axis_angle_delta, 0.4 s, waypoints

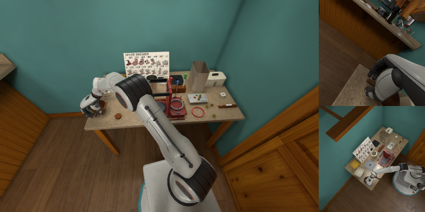R 625 477 69, -1 0 -100, 18 98 0, 34, tips 21 39 177, 34 94 178, 9 94 178, -14 57 94, -31 56 85. Base. Camera 17 140 785, 62 -15 -77, -24 -97 0

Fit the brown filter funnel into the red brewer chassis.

position: 0.0 0.0 0.0; gripper: 2.2; thumb: 0.0 0.6 0.0; index: 0.0 -0.6 0.0; middle: 0.0 -0.6 0.0; ring: 0.0 0.0 0.0; little: 0.0 0.0 0.0
